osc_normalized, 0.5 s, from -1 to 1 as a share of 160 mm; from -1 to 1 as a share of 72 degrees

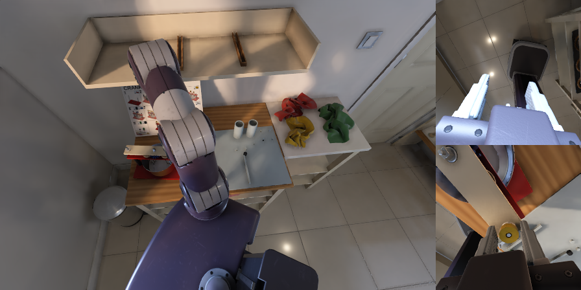R 294 -379 193, 0 0 -100, -4 -100 0, 38. L 260 249 293, 0 0 -100, 0 -100 0, 60. Base. Head -67 58. Camera -31 -64 901, 21 -49 -85, -92 -40 0

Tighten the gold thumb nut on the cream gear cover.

[-0.001, 0.001, 0.000, 0.004, 0.002, 0.813, 0.19, 0.000, 0.000, 0.000, 0.000, 0.000, 0.000, -0.28, 0.000, 0.000, 0.000, 0.000, 0.000]
